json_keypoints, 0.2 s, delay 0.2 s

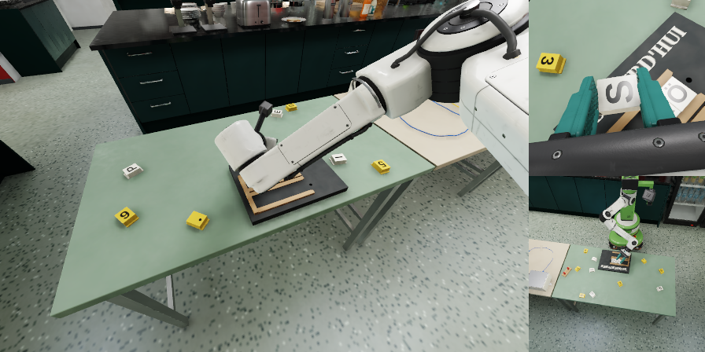R 920 -72 125, 57 -56 -61, -70 -71 0, 43. Base. Head -29 47. Camera 512 156 493, 60 -33 -73, -48 -87 0
{"arm": {"points": [852.3, -4.7, 197.8, 942.4, -49.3, 125.2, 898.4, -93.9, 125.0]}, "base": [0.0, 0.0, 0.000], "head": [-0.506, 0.821]}

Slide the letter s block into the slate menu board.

{"arm": {"points": [865.1, -52.8, 190.4, 915.3, -137.9, 117.2, 863.5, -151.6, 117.2]}}
